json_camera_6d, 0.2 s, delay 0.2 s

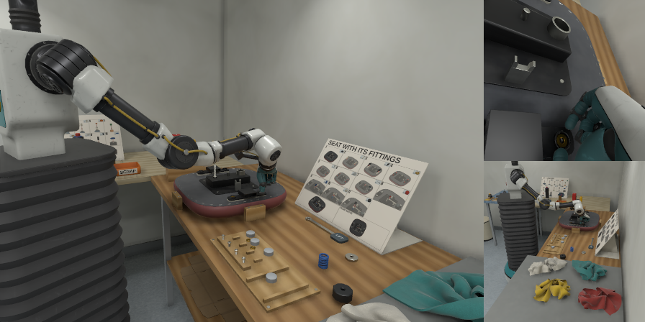R 76 123 1178, -2 97 26, 5 -25 97, 14, tips 17 26 106, 17 67 108, 7 43 73, -10 41 63, -21 40 57. Base. Camera 473, 2 -97 -26
{"arm": {"position": [0.076, 0.123, 1.178], "rotation": [-0.999, -0.034, 0.042, 0.050, -0.254, 0.966], "gripper": 0.014, "thumb": [0.017, 0.026, 0.106], "index": [0.017, 0.067, 0.108], "middle": [0.007, 0.043, 0.073], "ring": [-0.010, 0.041, 0.063], "little": [-0.021, 0.040, 0.057]}, "base": [0.000, 0.000, 0.000]}

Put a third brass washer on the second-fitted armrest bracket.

{"arm": {"position": [0.086, 0.115, 1.144], "rotation": [-0.986, -0.065, 0.151, 0.163, -0.248, 0.955], "gripper": 0.012, "thumb": [0.017, 0.028, 0.106], "index": [0.017, 0.066, 0.107], "middle": [0.007, 0.043, 0.074], "ring": [-0.010, 0.041, 0.065], "little": [-0.022, 0.039, 0.059]}, "base": [0.000, 0.000, 0.000]}
